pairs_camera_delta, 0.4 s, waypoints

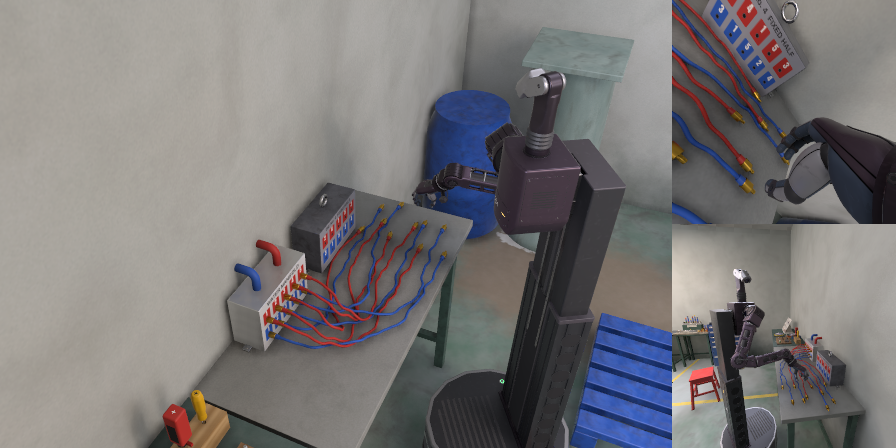R 314 -71 2287, 10 62 78, -90 -28 34, 34, tips 12 16 104, 20 63 105, 5 63 105, -9 34 56, -18 33 50. Base. Camera 1508, -3 -78 -62

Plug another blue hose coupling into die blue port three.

position x=+0 y=+0 z=+0 grip=-1 thumb thumb_x=+0 thumb_y=-1 thumb_z=+0 index index_x=+0 index_y=+0 index_z=+0 middle middle_x=+1 middle_y=+0 middle_z=+0 ring ring_x=+0 ring_y=+0 ring_z=+0 little little_x=+0 little_y=+0 little_z=-1 | base forward=-7 left=-12 turn_left=+0.0
